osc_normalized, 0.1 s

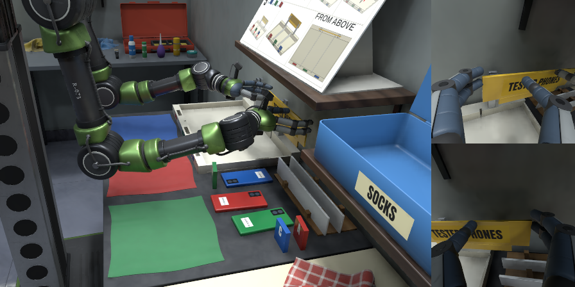R 657 -253 197, 99 10 -12, 10 -100 -2, 92, tips 0 -55 145, 12 53 147, -12 55 147. L 661 -52 195, 91 -39 -13, -39 -92 5, 65, tips 0 41 146, 12 -41 146, -12 -42 146. Base. Camera 137 -1103 625, 28 84 -47, 95 -30 3

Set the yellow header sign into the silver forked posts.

[0.002, 0.071, 0.008, 0.000, 0.000, 0.000, -0.22, 0.000, 0.000, 0.000, 0.000, 0.000, 0.000, 0.000, -0.004, -0.006, 0.002, 0.074, 0.003, 0.000, 0.000, 0.000, 0.21, 0.000, 0.000, 0.000, 0.000, 0.000, 0.000, 0.000, 0.000, 0.000, 0.000, 0.000, 0.000]
